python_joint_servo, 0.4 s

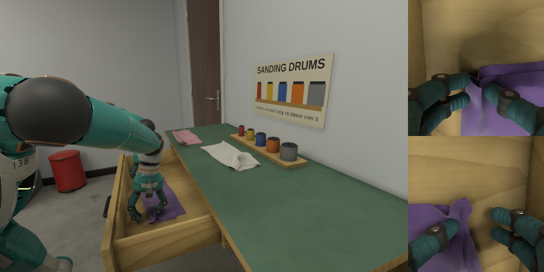R joints 94 45 -96 90 -85 68 62, 449 -119 761, -17 -1 -99, -99 -1 17, 32, tips 0 -26 146, 12 23 146, -12 23 147. L joints 74 41 -67 89 -103 88 62, 449 109 758, -17 0 -99, 99 1 -17, 13, tips 0 17 142, 12 -14 144, -12 -13 144. Torso joints 451. Base. Camera 465 -664 1160, 31 91 -28, 94 -34 -5
right.servo_j([1.633, 0.784, -1.672, 1.576, -1.476, 1.189, 1.089])
right.gripper.move(0.032)
right.move_thumb(0.000, -0.026, 0.146)
right.move_index(0.012, 0.023, 0.146)
right.move_middle(-0.012, 0.023, 0.147)
left.servo_j([1.294, 0.709, -1.167, 1.560, -1.792, 1.532, 1.091])
left.gripper.move(0.013)
left.move_thumb(0.000, 0.017, 0.142)
left.move_index(0.012, -0.014, 0.144)
left.move_middle(-0.012, -0.013, 0.144)
torso.move(0.451)
base.move(0.000, 0.000, 0.000)

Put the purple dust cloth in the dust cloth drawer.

right.servo_j([1.635, 0.786, -1.669, 1.575, -1.467, 1.196, 1.084])
right.gripper.move(0.040)
right.move_thumb(0.000, -0.032, 0.147)
right.move_index(0.012, 0.025, 0.146)
right.move_middle(-0.012, 0.025, 0.147)
left.servo_j([1.302, 0.714, -1.161, 1.565, -1.784, 1.541, 1.092])
left.gripper.move(0.022)
left.move_thumb(0.000, 0.022, 0.144)
left.move_index(0.012, -0.019, 0.146)
left.move_middle(-0.012, -0.019, 0.146)
